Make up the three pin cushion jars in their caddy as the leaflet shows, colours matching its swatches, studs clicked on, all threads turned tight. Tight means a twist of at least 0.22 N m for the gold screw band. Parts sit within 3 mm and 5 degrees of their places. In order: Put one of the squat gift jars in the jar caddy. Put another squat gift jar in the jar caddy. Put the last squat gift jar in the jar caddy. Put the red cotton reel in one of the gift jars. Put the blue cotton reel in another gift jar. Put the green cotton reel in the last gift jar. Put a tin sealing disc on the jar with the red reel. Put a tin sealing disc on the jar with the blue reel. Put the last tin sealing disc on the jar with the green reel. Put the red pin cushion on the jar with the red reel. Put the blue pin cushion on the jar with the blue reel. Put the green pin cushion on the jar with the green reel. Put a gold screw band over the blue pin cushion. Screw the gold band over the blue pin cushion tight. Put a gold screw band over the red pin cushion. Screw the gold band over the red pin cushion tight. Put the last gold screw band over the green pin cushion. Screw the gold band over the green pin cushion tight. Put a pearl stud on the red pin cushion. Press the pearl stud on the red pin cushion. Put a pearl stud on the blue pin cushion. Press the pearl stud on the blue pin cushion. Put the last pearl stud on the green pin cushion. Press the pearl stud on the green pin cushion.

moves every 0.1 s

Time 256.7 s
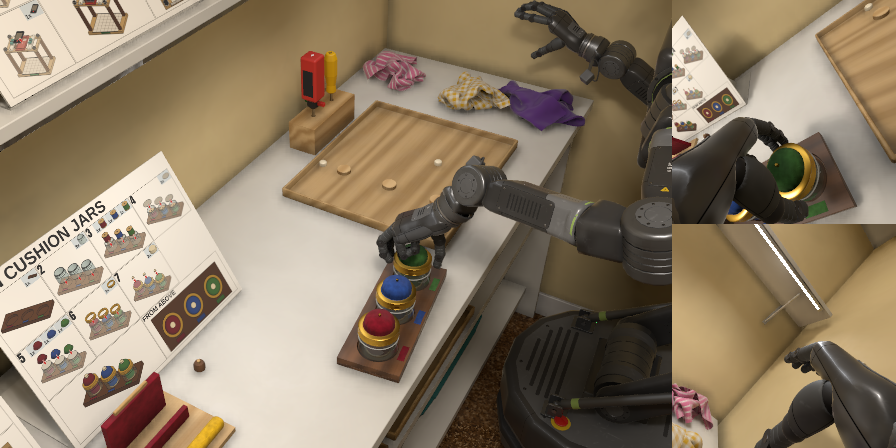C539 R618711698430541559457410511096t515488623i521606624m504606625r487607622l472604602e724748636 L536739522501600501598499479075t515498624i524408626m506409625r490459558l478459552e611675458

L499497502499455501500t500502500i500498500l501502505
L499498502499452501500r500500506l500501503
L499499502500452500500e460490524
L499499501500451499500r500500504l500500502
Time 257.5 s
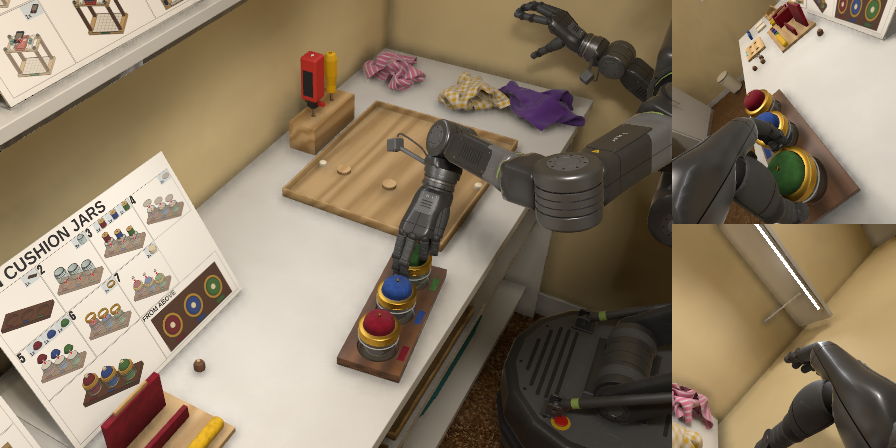C539 R618711698430541559457410511096t515488623i521606624m504606625r487607622l472604602e724747636 L535738522499600501540500592077t515499624i524407625m506408625r490460566l479460558e584668478

L500500501499451499500e476496529
L500499501500452499500t500495500i500504500m500505500l500501501
L500499501500452499500t500494500i500505500
L501499501500459499500t500494500i500505500m500505500
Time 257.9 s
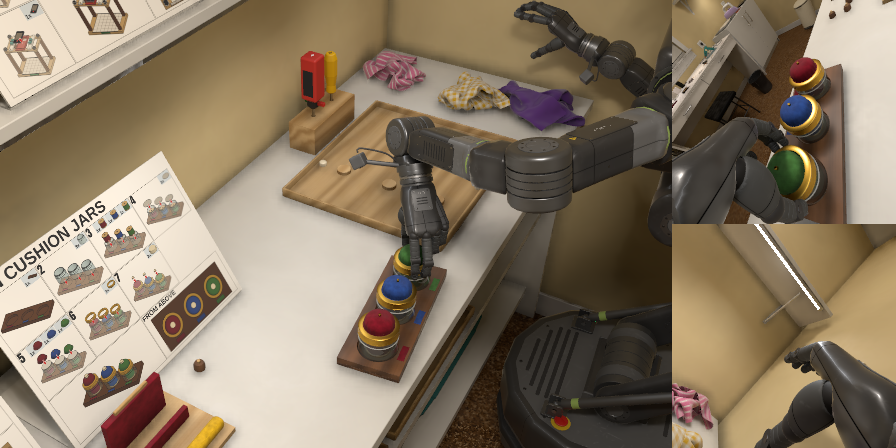C539 R618712698430541559457410511096t515488623i521606624m504606625r487607622l472604602e724747636 L536738522500600500472500596069t515495624i524411625m506412625r490460566l479461559e576668488

L500499501499477500500t500499500i500505500m500505500
Lt500497500i500501500m500501500
L500499501500500500500t501489500i500503500m500504500r500500498l500499499
Lt502480499i499506500m500507499r500500497l501500497
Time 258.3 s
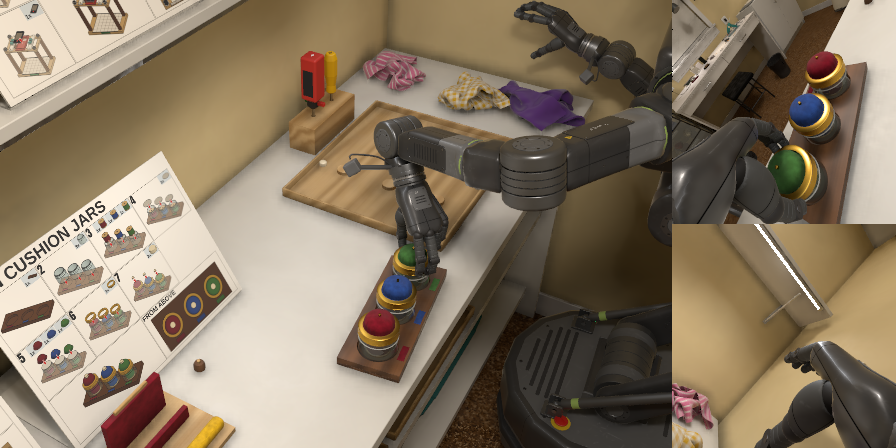C539 R618712698430541559457410511096t515488623i521606624m504606625r487607622l472604602e724747636 L536738522500600500460500592066t515494624i524413625m506413625r490460565l478461559e574669491

Lt502477499i499509500m500509499r500500497l501499497
L500500500t501479499m500510499r500500497
L500502500t501478498i499511499m500512498r500500497l501500498
L500503500500505500500r500500497l500500498
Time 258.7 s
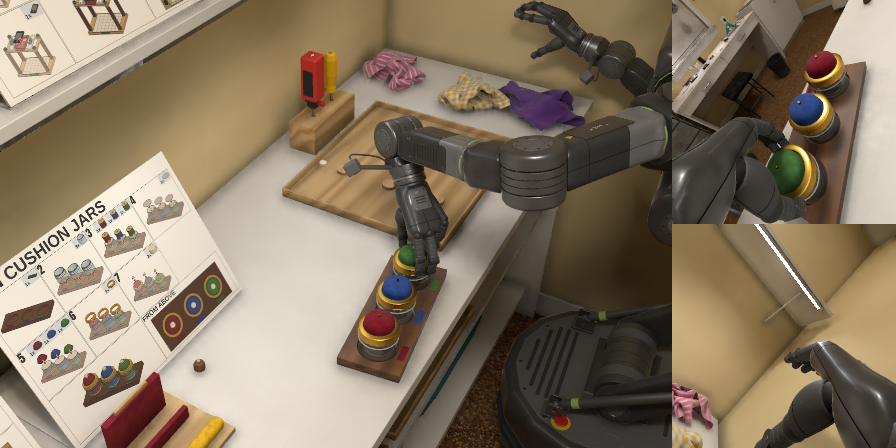C539 R618711698430541559457410511096t515488623i521606624m504606625r487607622l472604602e724747636 L535738522500600500461500592064t514493624i524414625m506414625r490460561l479460555e574669491

L500503500500525500500t502478498r500500497l500500498
L500503500500545500500e511496483
L500503500500555500500t502479498i499509500m500510499r500499497l500499498
L500503500500556500500
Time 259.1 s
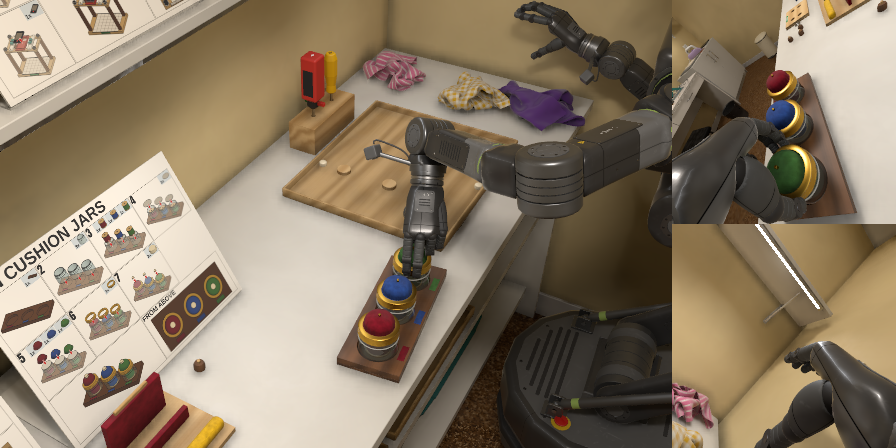C539 R618712698430541559457410511096t515488623i521606624m504606625r487607622l472604602e724748636 L535739522500600500512500599064t515493624i524414625m506414625r490460559l479460553e578668484

L500503500500556500500t501480498m500509499l500499498
L500504501500557500500r499499499
L500504501500558500500t501481499i500508500l500499499
L500503501500557500500r500499499
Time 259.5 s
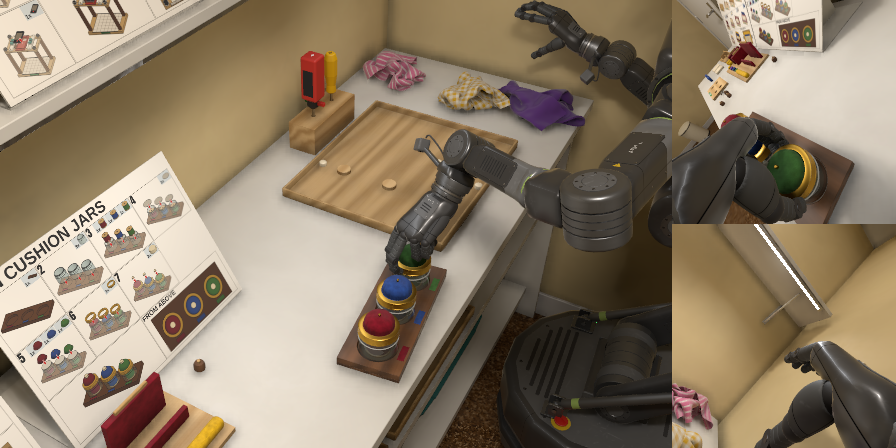C539 R618711698430541559457410511096t515488623i521606624m504606625r487607622l472604602e724748636 L535739522500600500585500552064t515493624i524414625m506414625r490458557l478458551e592671470

L500503501500556500500t501482499m501508499r500499499
L500504501500554500500t500487500i499506501m500506500
L501503501500549500500t500495500i500502500m500502500
L501503501500544500500t500501500i500499500m499500500r500501501
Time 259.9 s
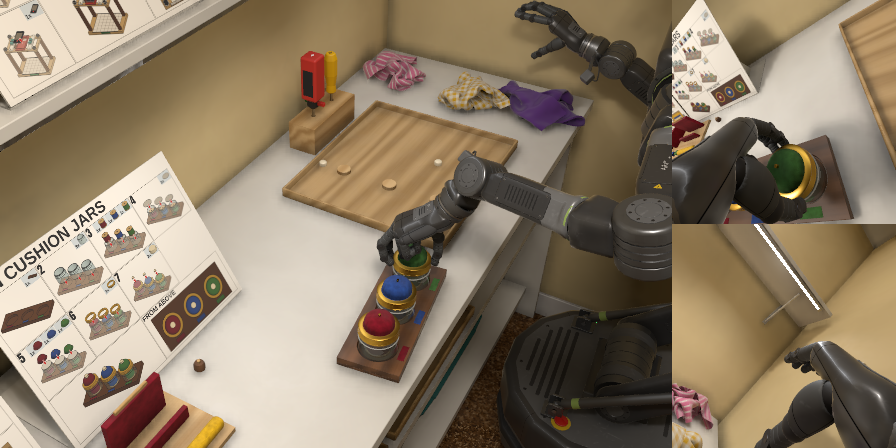C539 R618711698430541559457410511096t515488623i521606624m504606625r487607622l472604602e724748636 L535739522500600500598500482066t515494624i524413625m506413625r490458556l478458551e608674460

L500503501500536500500t500501500m500499500
L500501500501522501500t500502500i500499500m500499500
L500498501501503501500t500502500i500498500m500498500
L501497501500482500500t500505500i500494500m500495500r500500501l500501501
